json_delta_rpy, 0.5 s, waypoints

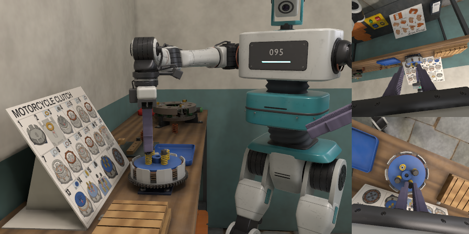R 616 -151 940, 0 0 -100, 70 72 0, 13. L 415 216 997, 33 -80 -50, 92 38 0, 40. Base. Camera 1229 463 1196, -75 -63 -20, -64 77 -2

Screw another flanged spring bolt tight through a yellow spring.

{"right": {"position": {"x": -0.2, "y": 0.3, "z": -0.8}, "rotation": {"roll": 0.0, "pitch": -0.1, "yaw": -62.6}, "grip": 0.00}, "left": {"position": {"x": 0.0, "y": -0.4, "z": 0.1}}}
